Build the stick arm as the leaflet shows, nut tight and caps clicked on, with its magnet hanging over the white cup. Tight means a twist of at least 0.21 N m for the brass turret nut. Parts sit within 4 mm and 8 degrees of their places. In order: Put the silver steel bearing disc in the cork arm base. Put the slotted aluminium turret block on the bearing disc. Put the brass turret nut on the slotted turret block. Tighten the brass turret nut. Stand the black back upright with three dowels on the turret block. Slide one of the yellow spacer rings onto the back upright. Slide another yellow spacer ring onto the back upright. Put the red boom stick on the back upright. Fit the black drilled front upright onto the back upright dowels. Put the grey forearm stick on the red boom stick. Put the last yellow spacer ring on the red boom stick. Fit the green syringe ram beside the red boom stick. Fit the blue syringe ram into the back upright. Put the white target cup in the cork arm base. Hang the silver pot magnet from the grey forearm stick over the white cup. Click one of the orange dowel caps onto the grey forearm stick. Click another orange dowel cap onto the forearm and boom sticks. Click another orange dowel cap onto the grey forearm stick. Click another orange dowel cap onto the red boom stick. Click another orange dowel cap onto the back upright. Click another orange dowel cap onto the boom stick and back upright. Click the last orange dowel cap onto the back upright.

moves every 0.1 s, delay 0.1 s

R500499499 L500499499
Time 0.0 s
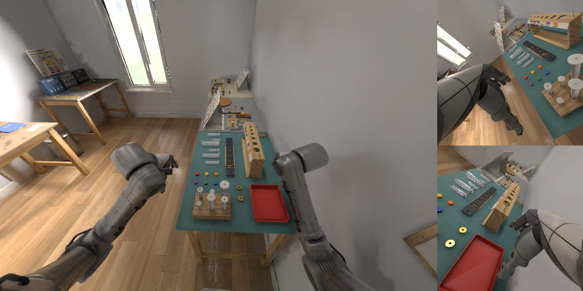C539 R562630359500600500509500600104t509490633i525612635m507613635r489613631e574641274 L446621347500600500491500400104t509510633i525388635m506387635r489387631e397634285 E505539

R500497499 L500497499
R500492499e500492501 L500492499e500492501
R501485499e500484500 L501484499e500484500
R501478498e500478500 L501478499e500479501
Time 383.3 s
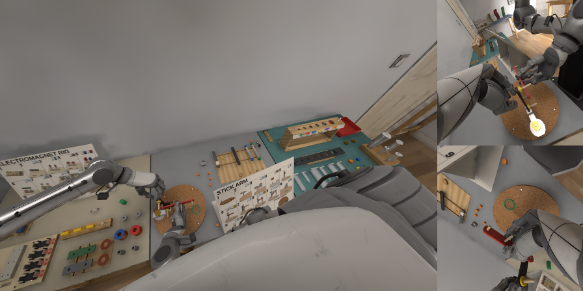C552 R451674301476505597510599498014t516536634i527566635m506566635r489547560e537648276 L427662307506598480403500474011t516463634i525436635m507436635r489435631e354590243 E476552

R502500500t500530487
Rt500530487
Rt500530487
R501499500t500530487i496484494
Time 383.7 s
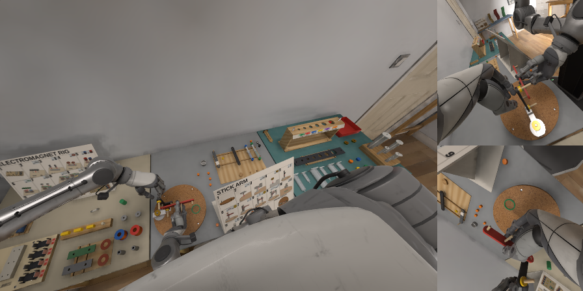C552 R451674301476505597510599498014t516536634i527566635m506566635r489547560e537648276 L427662307506598480403500474011t516463634i525436635m507436635r489435631e354590243 E476552

Rt500530487
Rt500530488
R500499499t500529488
Rt500529488
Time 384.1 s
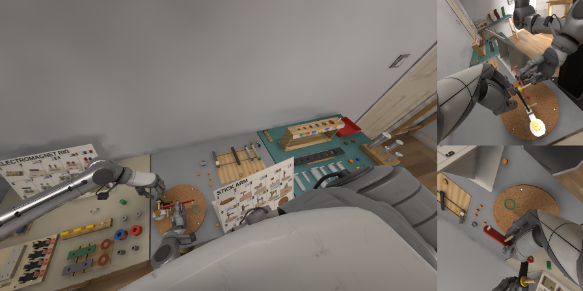C552 R451674301476505597510599498014t516536634i526566635m506566635r489547560e537648276 L427662307506598480403500474011t516463634i525436635m507436635r489435631e354590243 E476552

R501499500t500530488
Rt500530488
Rt499530488
Rt499530488
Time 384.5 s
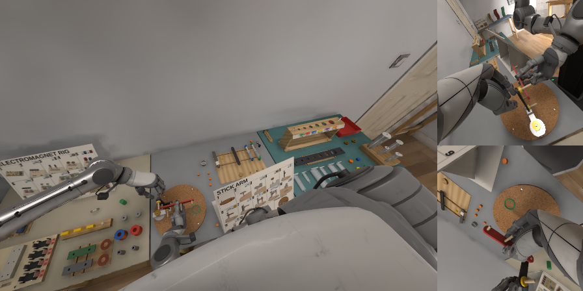C552 R451674301476505597510599498014t516536634i526566635m506566635r489547560e536648276 L427662307506598480403500474011t516463634i525436635m507436635r489435631e354590243 E476552

Rt499530487
Rt499530487
Rt499530487
Rt499530488
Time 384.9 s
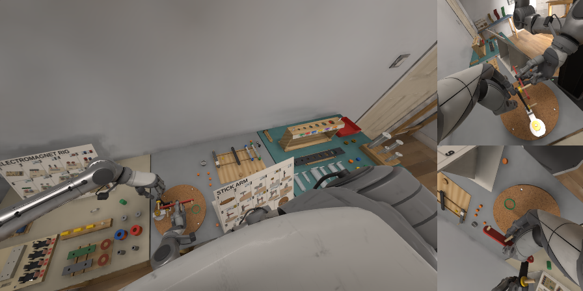C552 R451674301476505597510599498014t516536634i526566635m506566635r489547560e536648276 L427662307506598480403500474011t516463634i525436635m507436635r489435631e354590243 E476552

Rt499530488
Rt499530488
Rt499530488
R502499501500499500500t499530487
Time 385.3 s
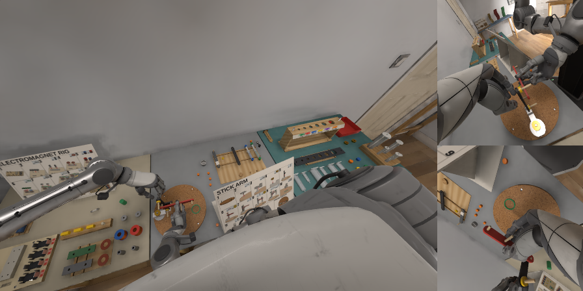C552 R451674301476505597510599498014t516536634i526566635m506566635r489547560e536648276 L427662307506598480403500474011t516463634i525436635m507436635r489435631e354590243 E476552

R501499503499497500500t499530487
R501499504499495501500t499530487
R501499504500495501500t499530488
R501499504500497500500t499530488
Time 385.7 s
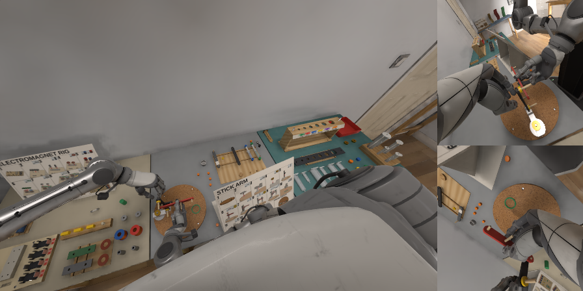C552 R451674303470505595510599497014t516536634i526566635m506566635r489547560e539648279 L427662307506598480403500474011t516463634i525436635m507436635r489435631e354590243 E476552

R500499503t499530488
R500500503t499530487
R500500503t499530487
R501499503t498530487
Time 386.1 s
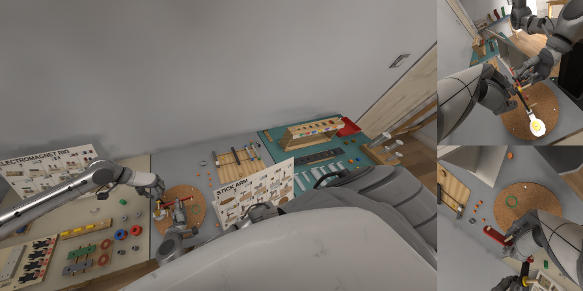C552 R450674304470506595510599497014t516536634i526566635m506566635r489547560e539648280 L427662307506598480403500474011t516463634i525436635m507436635r489435631e354590243 E476552

R501499503t498530488
R501499502t498530488
R501499502t498530488
Rt498530487
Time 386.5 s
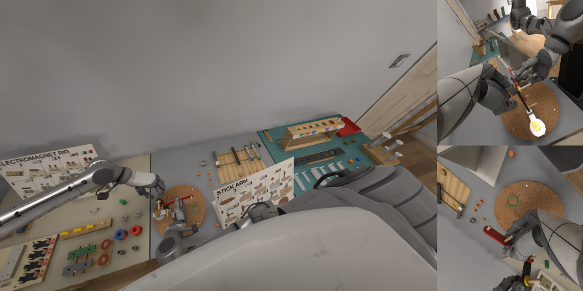C552 R450674306470506595510599497014t516536634i526566635m506566635r489547560e539647281 L427662307506598480403500474011t516463634i525436635m507436635r489435631e354590243 E476552

R500499501t498530487
Rt498530487
Rt498530487
Rt498530488
Rt498529488
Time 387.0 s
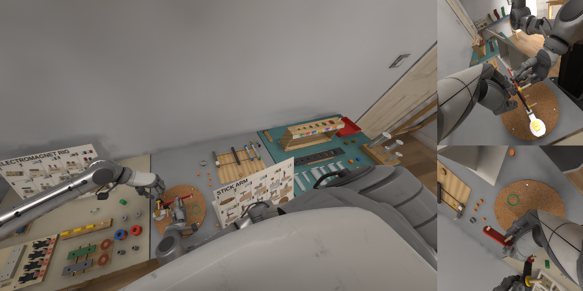C552 R449674306470506595510599497014t516536634i526566635m506566635r489547560e539647281 L427662307506598480403500474011t516463634i525436635m507436635r489435631e354590243 E476552

Rt498529488
Rt498530487
Rt498530487
R502501499499500502500t498530487
R502502499499500505500t498530488
R502503500499500506500t497530488
R501503500498500505500t497530488
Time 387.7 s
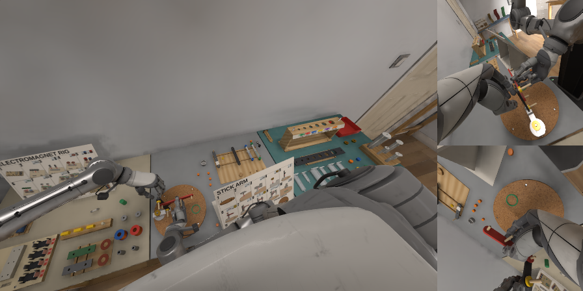C552 R450675306470506595507600496014t516536634i526566635m506566635r489547560e540648282 L427662307506598480403500474011t516463634i525436635m507436635r489435631e354590243 E476552

Rt497530487
Rt497524491i498487496m500489496
R501499499500500501500t499509497i499495498m500496498
Rt500499500i500501500m499500500
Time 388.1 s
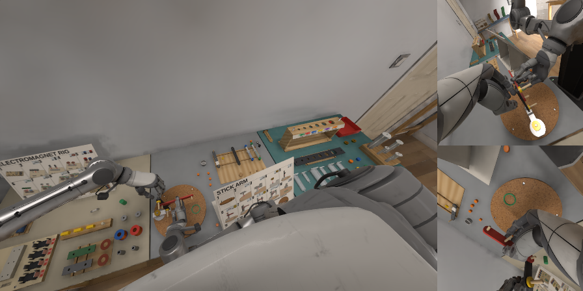C552 R450676306469506595503600495014t516536634i526566635m506566635r489547560e541648282 L427662307506598480403500474011t516463634i525436635m507436635r489435631e354590243 E476552

Rm500501500
Ri500501500
Rt500500499i500501500m500501500
Rt500498500i500503500m500502500
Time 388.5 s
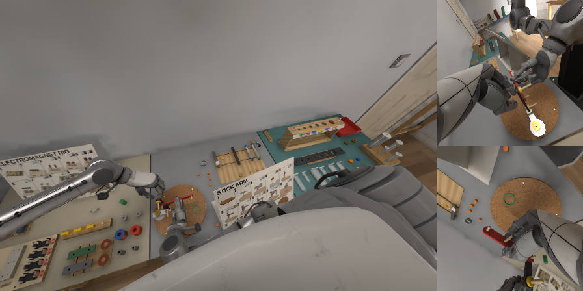C552 R450676306469506595502600495018t516534634i526568635m506568635r489547560e541648282 L427662307506598480403500474011t516463634i525436635m507436635r489435631e354590243 E476552

Rt499493500i500507500m500507500r500499503
Rt498490500i500509500m501509500r500499505
Rt499493500i500506500r500499506
Ri500502500m501503500r500499506
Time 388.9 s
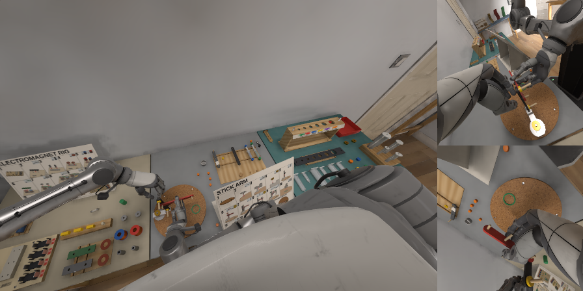C552 R450676306469506595502600495030t515528634i526575635m506574635r489546563e541648282 L427662307506598480403500474011t516463634i525436635m507436635r489435631e354590243 E476552

Rm500499500r500499505
Rm500499500r500498504
R503499496
R504499491r500499502
